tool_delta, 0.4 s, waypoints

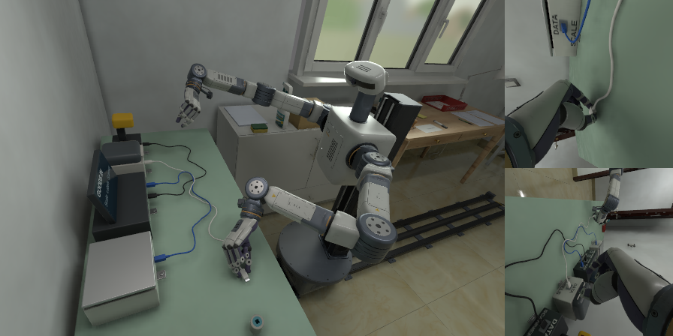R -238 469 928, -56 71 -43, 61 0 -79, 17, tips 15 24 124, 15 69 125, 7 43 74, -10 40 66, -21 40 59. L 46 625 389, 36 71 -61, 86 0 51, 3, tips 14 -35 125, 15 -63 127, 6 -43 74, -10 -41 66, -21 -39 59. Base. Camera 638, 7 58 81, 99 -11 0

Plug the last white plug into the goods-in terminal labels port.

R500500501500500500499t500500500i500499501m500500500r500500500l500500500 L502501503499500501497t502481493i504523491m500500497r500500497l500500497
